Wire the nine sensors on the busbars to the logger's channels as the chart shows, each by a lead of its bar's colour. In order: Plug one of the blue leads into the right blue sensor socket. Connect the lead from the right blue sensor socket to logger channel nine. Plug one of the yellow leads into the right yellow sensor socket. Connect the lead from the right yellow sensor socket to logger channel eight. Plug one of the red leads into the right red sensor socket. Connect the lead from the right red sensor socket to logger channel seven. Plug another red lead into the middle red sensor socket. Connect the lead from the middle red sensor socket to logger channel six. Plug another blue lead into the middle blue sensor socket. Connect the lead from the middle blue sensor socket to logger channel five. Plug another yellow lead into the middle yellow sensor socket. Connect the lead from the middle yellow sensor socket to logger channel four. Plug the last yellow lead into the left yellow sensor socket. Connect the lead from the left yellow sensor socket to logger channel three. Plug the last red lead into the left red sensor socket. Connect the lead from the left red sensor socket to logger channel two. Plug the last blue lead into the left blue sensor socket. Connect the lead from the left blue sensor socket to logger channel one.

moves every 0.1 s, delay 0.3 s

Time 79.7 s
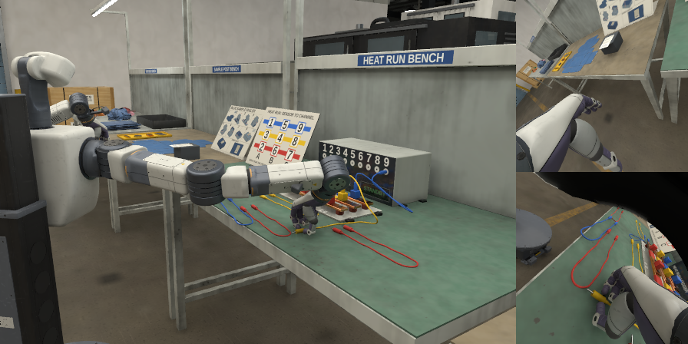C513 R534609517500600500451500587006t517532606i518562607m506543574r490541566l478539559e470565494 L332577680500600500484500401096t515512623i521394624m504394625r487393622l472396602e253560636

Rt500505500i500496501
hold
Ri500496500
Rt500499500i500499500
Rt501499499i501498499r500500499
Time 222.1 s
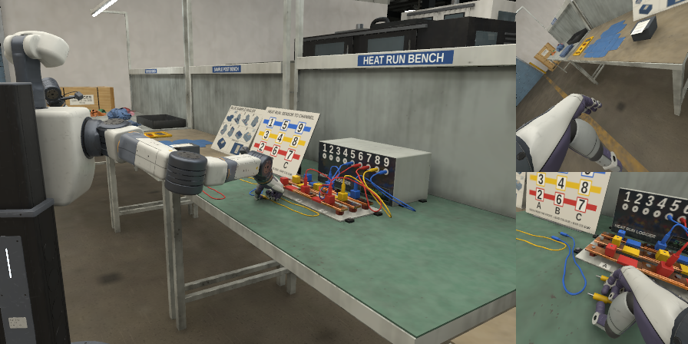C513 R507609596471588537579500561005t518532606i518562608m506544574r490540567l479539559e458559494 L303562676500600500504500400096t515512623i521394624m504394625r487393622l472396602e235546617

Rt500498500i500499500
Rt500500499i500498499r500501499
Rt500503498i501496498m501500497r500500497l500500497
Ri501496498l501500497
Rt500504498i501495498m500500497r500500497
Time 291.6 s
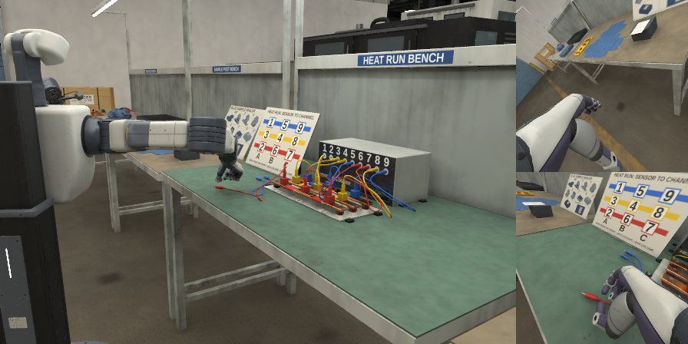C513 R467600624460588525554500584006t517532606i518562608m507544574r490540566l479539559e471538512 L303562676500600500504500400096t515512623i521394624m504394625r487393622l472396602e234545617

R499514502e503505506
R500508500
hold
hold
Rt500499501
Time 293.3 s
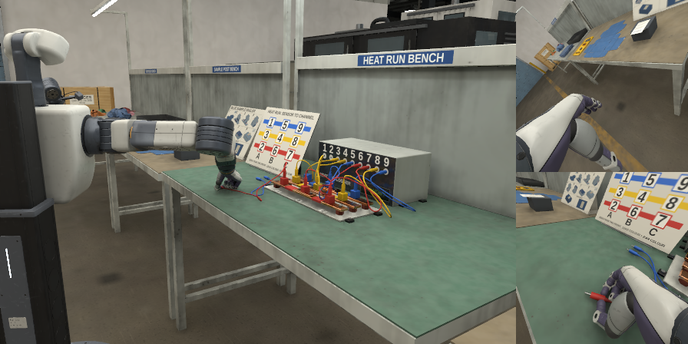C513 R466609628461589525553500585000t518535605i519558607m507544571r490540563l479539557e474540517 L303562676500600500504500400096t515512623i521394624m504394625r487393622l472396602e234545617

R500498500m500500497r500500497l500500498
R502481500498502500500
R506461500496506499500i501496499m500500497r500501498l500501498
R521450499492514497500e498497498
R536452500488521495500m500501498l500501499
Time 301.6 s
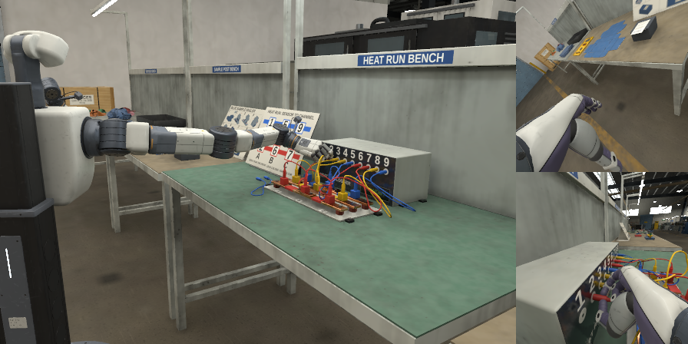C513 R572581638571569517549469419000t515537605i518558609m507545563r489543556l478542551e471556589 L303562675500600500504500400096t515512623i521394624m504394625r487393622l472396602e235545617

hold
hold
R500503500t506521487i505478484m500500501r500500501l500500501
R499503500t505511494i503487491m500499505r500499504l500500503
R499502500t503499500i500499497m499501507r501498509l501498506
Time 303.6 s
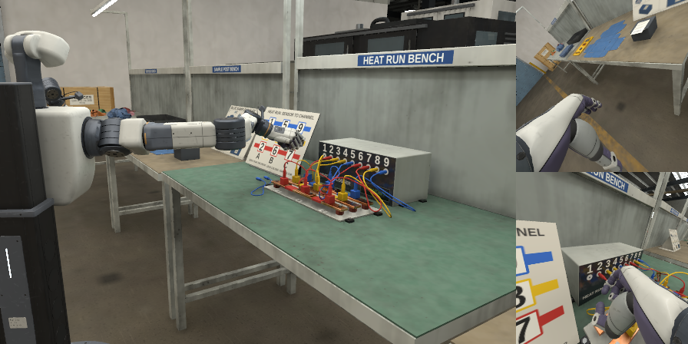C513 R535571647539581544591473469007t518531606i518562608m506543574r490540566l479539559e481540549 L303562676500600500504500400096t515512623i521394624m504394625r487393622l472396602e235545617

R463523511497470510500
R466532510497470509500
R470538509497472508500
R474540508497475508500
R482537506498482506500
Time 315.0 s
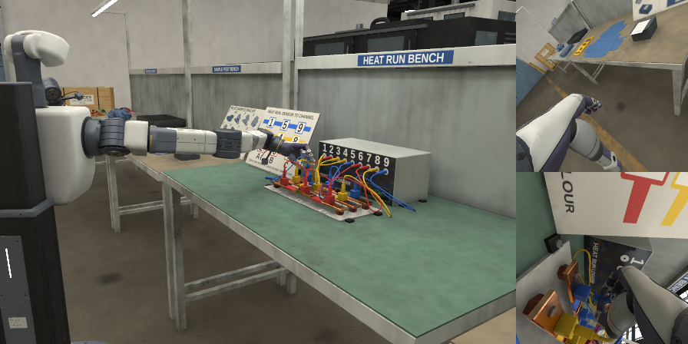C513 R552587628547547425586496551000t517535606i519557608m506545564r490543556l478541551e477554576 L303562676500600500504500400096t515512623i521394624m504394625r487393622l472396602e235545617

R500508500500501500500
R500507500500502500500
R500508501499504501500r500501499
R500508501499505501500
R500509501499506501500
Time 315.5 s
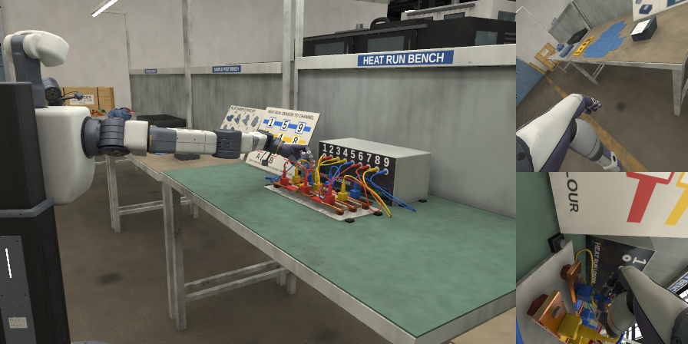C513 R552588627547547425586495551000t517537606i518557608m506545563r490543556l478541551e477554576 L303562676500600500504500400096t515512623i521394624m504394625r487393622l472396602e235545617

R501508501500507501500
R501509501500507501500
R501508501499506500500
R500506501499505500500
R500506500499504501500
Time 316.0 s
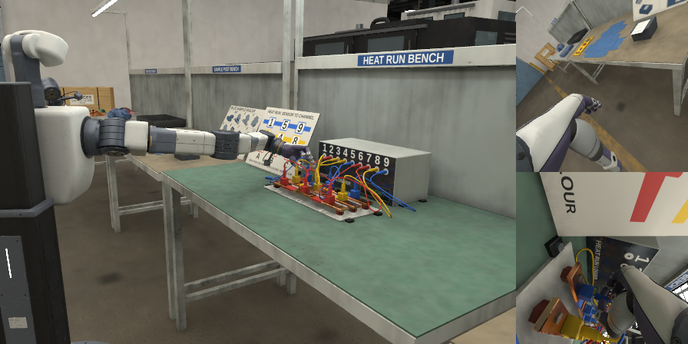C513 R552589627539547421591495542000t516537605i518557608m506545563r490543556l478541551e474556582 L303562676500600500504500400096t515512623i521394624m504394625r487393622l472396602e235545617

R500507500500503501500
R500507500500502500500
hold
R500507500499501501500
hold
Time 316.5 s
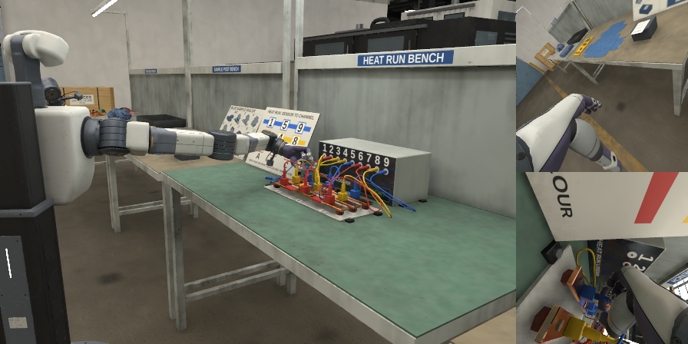C513 R551590627532547418594495534000t516537605i518557608m506545563r490543556l478541551e471558589 L303562676500600500504500400096t515512623i521394624m504394625r487393622l472396602e235545617

hold
R501500501t504517490i504481488
R501498500t501506497i501493497
Rt500499500i500501500
Rt499497500i499503500
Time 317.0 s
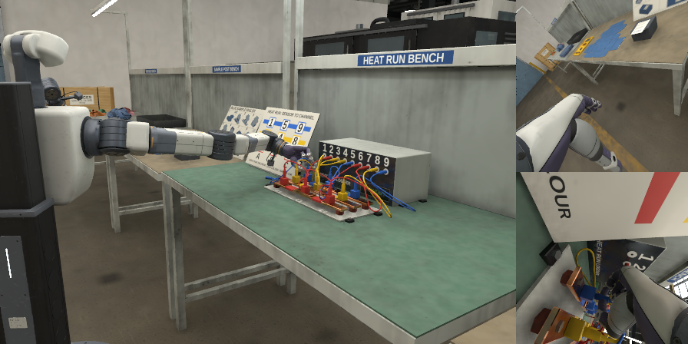C513 R551590627531547417594495533000t516537606i518557608m506545563r490543556l478541551e471558590 L303562676500600500504500400096t515512623i521394624m504394625r487393622l472396602e235545617

R500499499t499496500i499505500
R499498502
R493493513503499502500i500502500
R486488524507497505500t501500500m500499505r500498504l501499504
R481489527513494511500t501500500m500500506r500499503l500499503
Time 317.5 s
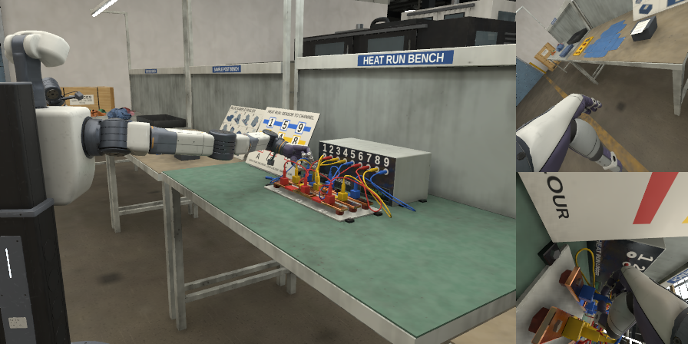C513 R551589627531547417594496533005t516533606i518561608m506545563r490543556l478541551e471557589 L303562676500600500504500400096t515512623i521394624m504394625r487393622l472396602e235545617

R480494523519492516500i500500499m500500506r500498507l501498506
R481499517523490518500t501499500m500500506r500499504l500499503
R482501514525490519500m500499504r500500504l500500503
R482502513524490519500m500499504r500500502l500500502
R482503513524490520500m500500502r500500502
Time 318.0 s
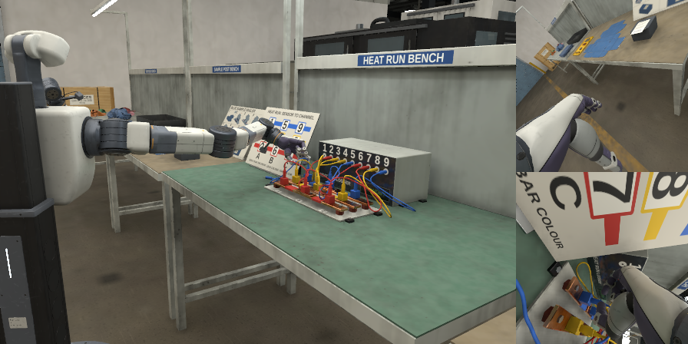C513 R543586639528568432591504542006t517532606i518562608m506545569r490541561l478539556e473554585 L303562676500600500504500400096t515512623i521394624m504394625r487393622l472396602e235545617

R483504512525490520500m500500501r500500502
R483504511525490520500r500500502l501500501
R483505512525489520500r500499501
R482506512525489520500r500499501
R482506513524490520500
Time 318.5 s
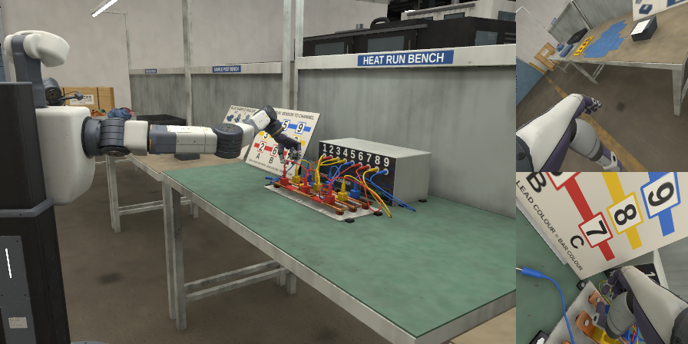C513 R533589647508595471578512561006t517532606i518562608m506544574r490541565l478539558e479550569 L303562676500600500504500400096t515512623i521394624m504394625r487393622l472396602e235545617

R482507513524491519500
R482510513523491518500
R484512512520492516500
R488516509515495512500
R493519506510497507500
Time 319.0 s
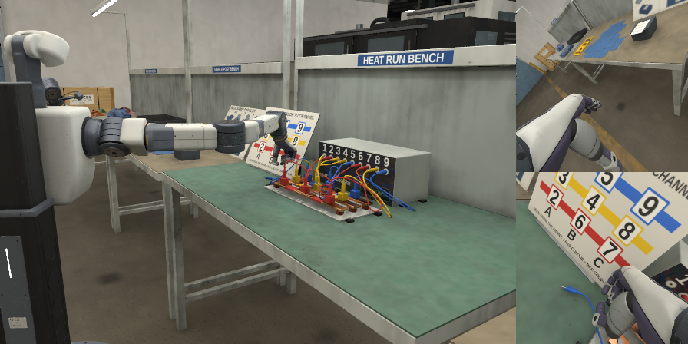C513 R523592655480598507563508577006t517532606i518562608m506544574r490540566l479539559e481545559 L303562676500600500504500400096t515512623i521394624m504394625r487393622l472396602e235545617

R497514503
hold
R500501500500500501500
hold
hold
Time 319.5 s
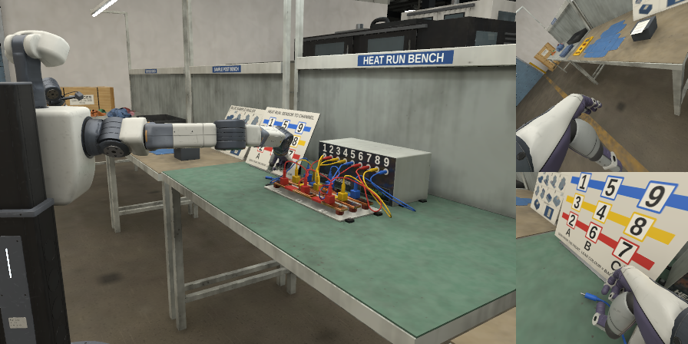C513 R517598660462589526555500583006t517532606i518562608m506544574r490540566l479539559e481544557 L303562676500600500504500400096t515512623i521394624m504394625r487393622l472396602e235545617

R498507506500499500500
R496514512500498500500
R496520514500498500500
R498520511500498500500
R499517506
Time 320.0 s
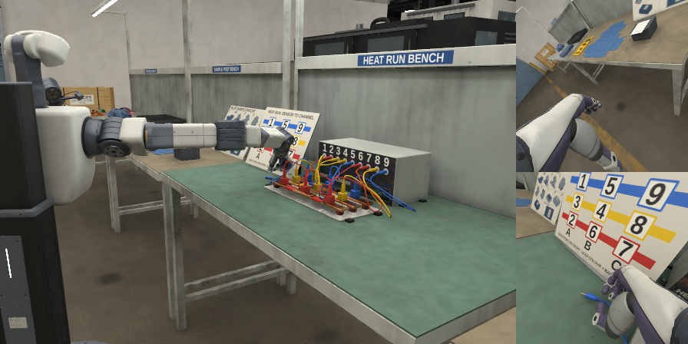C513 R516600661461588525554500584006t517532606i518562608m506544574r490540566l479539559e480547560 L303562676500600500504500400096t515512623i521394624m504394625r487393622l472396602e235545617

R499513502
R500507500
hold
hold
Rt500500501
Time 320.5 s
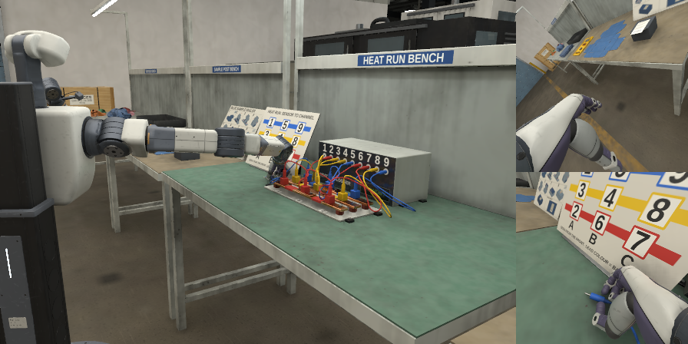C513 R515609665460588525553500585006t518532606i518562607m506544574r490540566l479539559e480552564 L303562676500600500504500400096t515512623i521394624m504394625r487393622l472396602e235545617

Ri500500501
Rt500505501i501496501
hold
Ri500495500
Rt499498499i499499499
Rt500500498i500497498r500500499
Rt500503497i501495497m500500497r500500497l500500497
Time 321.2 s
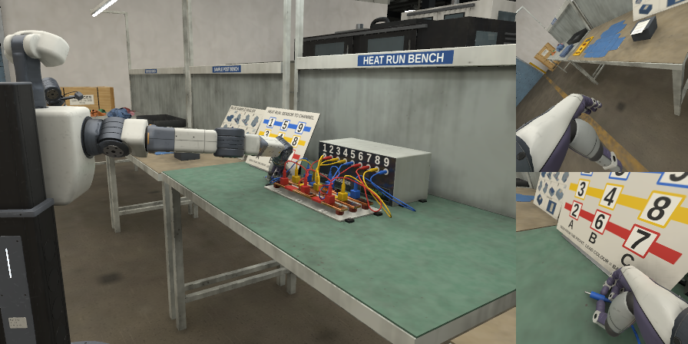C513 R516608665460588525553500585001t518535607i519559609m506544574r490540566l479539559e480552564 L303562676500600500504500400096t515512623i521394624m504394625r487393622l472396602e235545617

hold
Rt500505498m500500497r500500497
Rt500503499i500497499m500500497r500500497l501501498
Rt500501500i500499500m500500497r500500497l501501498
Rm500500497l500501498
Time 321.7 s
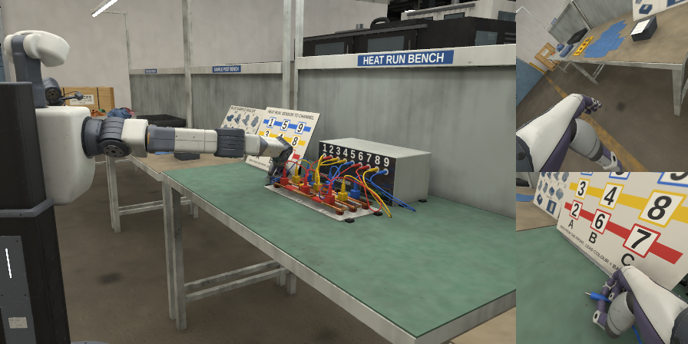C513 R515609665460588525553500585000t518535605i519557607m507544571r490540563l479539556e480552564 L303562676500600500504500400096t515512623i521394624m504394625r487393622l472396602e235545617

R500498500t500502500i500498500r500501498
R500484500497502500500t500503499i500497499m500501498l500500499
R501467499492506500500m500501498r500501498l500500499
R506460496486513498500t500502499i500498499m500500499
R511465493482521496500
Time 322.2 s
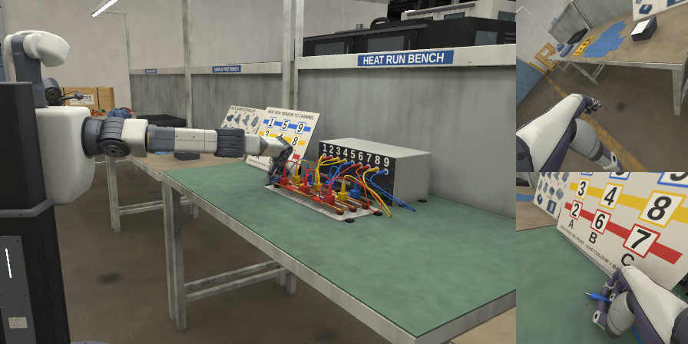C513 R515608665460588524553501585001t518534606i518558608m507544567r490541560l479541554e480552564 L303562676500600500504500400096t515512623i521394624m504394625r487393622l472396602e235545617

R515474491483527494500t501503499i501497499r500501500
R518479490486530492500t501504498i501497498m500500499r499501499l500501499
R519483489489531490500i501496498m500501498
R519486489492531488500t500505498r500501498l500501498
R518489489495531487500m500501498
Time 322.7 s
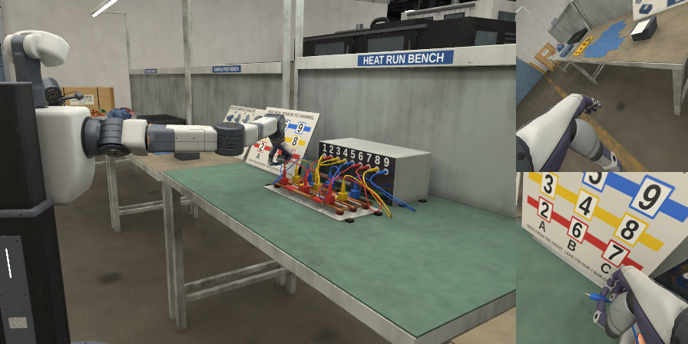C513 R522591660474596512581515557001t518535606i519557608m507544566r490542558l478541553e480548565 L303562676500600500504500400096t515512623i521394624m504394625r487393622l472396602e235545617

R518491489498530486500i501495498e500499506
R518493489500530485500t501505498
R518493489502529485500
R518494489503529484500
R519494488504528482500
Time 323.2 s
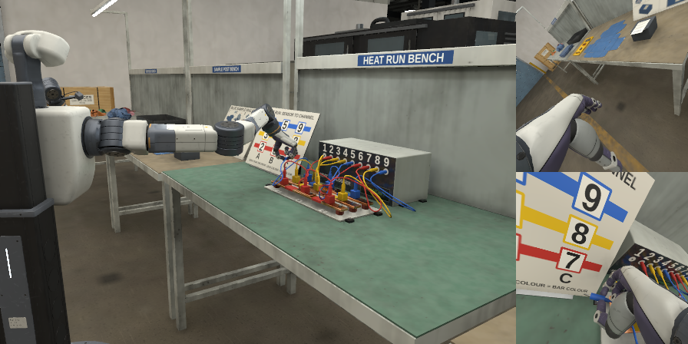C513 R533585655503599512600496505001t517535606i519557608m507545563r490543556l478542551e479548569 L303562676500600500504500400096t515512623i521394624m504394625r487393622l472396602e235545617

R519494488506527481500
R520494488507527480500
R521494488508525479500
R523494488508524478500
R524496488508521479500
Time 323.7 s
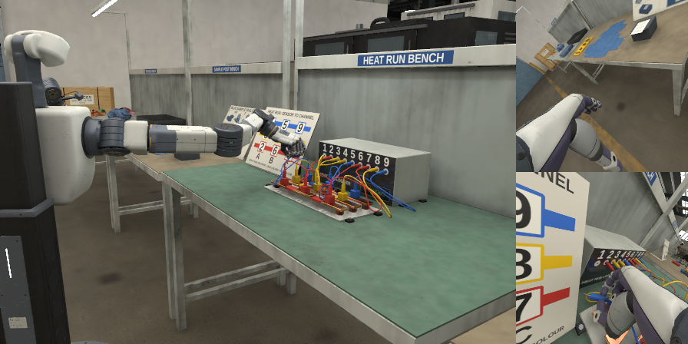C513 R544581648540591511584469455001t518535606i519557608m507545563r490543556l478542551e477552575 L303562676500600500504500400096t515512623i521394624m504394625r487393622l472396602e235545617

R524499490507518480500
R523505494505513485500
R518510499504508490500
R510509500
R504504500500501498500
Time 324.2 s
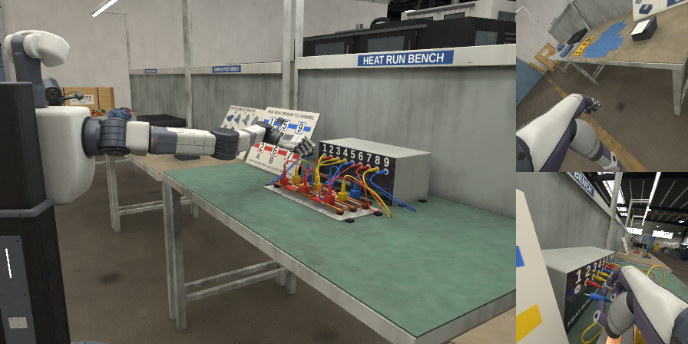C513 R558579643571571503550454426001t518535606i519557608m507545563r490543556l478542551e472557587 L303562676500600500504500400096t515512623i521394624m504394625r487393622l472396602e235545617

Ri500496498r499501499
Rt501503499i499498499r499500500
Rt501502499m500499502r500499502l501499502
Ri500498499m500499503r500499503
Rm500499503l501499503
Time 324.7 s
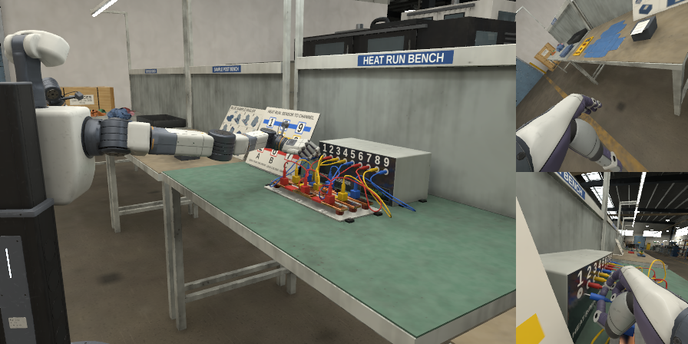C513 R561581643574567502545453424001t518535606i519557608m507545563r490543556l478542551e470558591 L303562676500600500504500400096t515512623i521394624m504394625r487393622l472396602e235545617

Rm500500502r500500502
hold
R503501500499500502500t501504499i501497499
R507502500498501504500i501496498r500500499l500500499
R507502501498501504500m500500499r500500498
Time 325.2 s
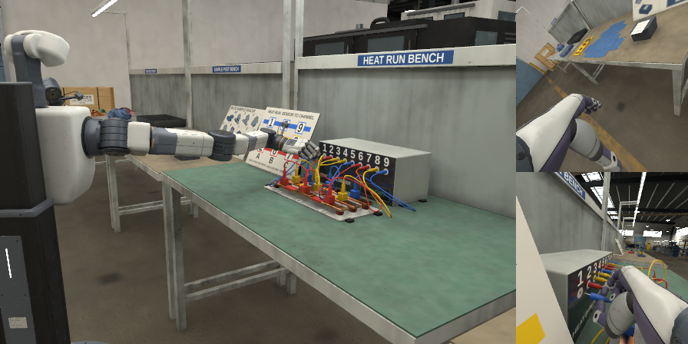C513 R561581643574568502545453424001t518535606i518557608m507544566r490542560l479541554e470558591 L303562676500600500504500400096t515512623i521394624m504394625r487393622l472396602e235545617

R503501501t501504498m500500498l500501498
R501500500499500501500r500501498
hold
hold
hold
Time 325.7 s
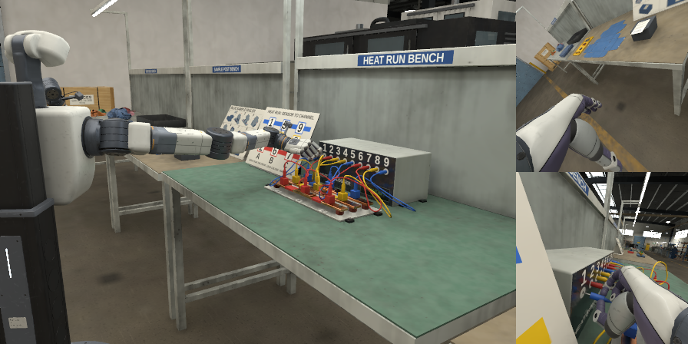C513 R563582643570571499547453425001t518535606i519557608m507544565r490542558l478541552e467557595 L303562676500600500504500400096t515512623i521394624m504394625r487393622l472396602e235545617

hold
R500499500
R501499501
R502499502
R502500503
R502500503
R502499502
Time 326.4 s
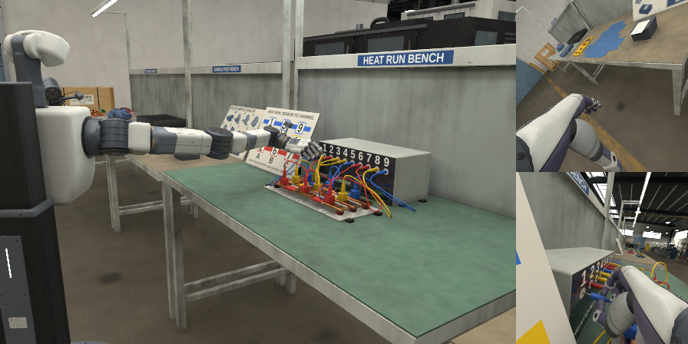C513 R563581643570571499547453425000t518535606i519557608m507544565r490543557l478541552e467557597 L303562676500600500504500400096t515512623i521394624m504394625r487393622l472396602e235545617

R501498502
R500498503
hold
R500500502t501505498i501495498m500500499
R500500501i501494497r500500499l500500499
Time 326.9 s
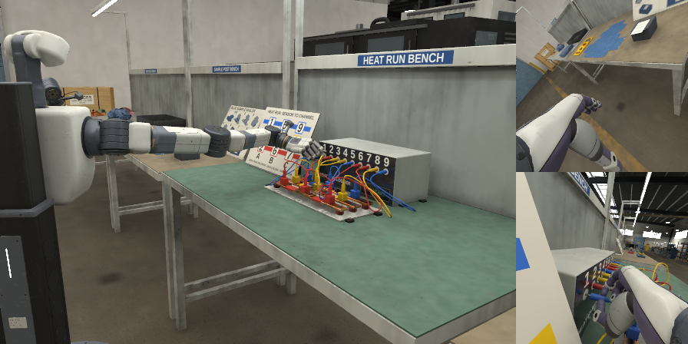C513 R564581644570571499547453425000t518535606i519557608m507544565r490543557l478541552e464556600 L303562676500600500504500400096t515512623i521394624m504394625r487393622l472396602e235545617

Rt501506497i501493496m500501499
Rt501507497i501492496m500501499
Ri501493496
R501501501501499498500t501509496i502491495
R503502501503497495500t501511495i502489494
